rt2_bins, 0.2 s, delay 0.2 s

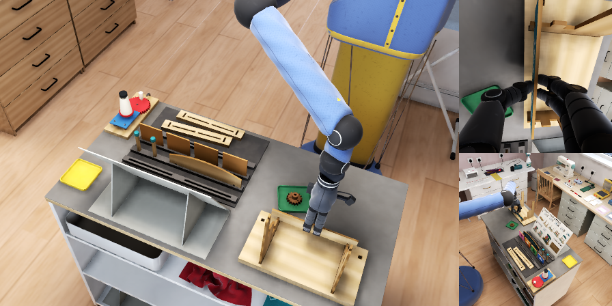R 893 56 930, 13 1 -99, 99 3 13, 1, tips 0 -13 176, 15 10 178, -15 10 178. Base. Camera 1704 129 2095, -61 -27 -74, -44 90 3

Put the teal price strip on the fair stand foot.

0 128 128 124 128 128 128 255 128 128 128 128 128 128 128 128 128 128 128 128
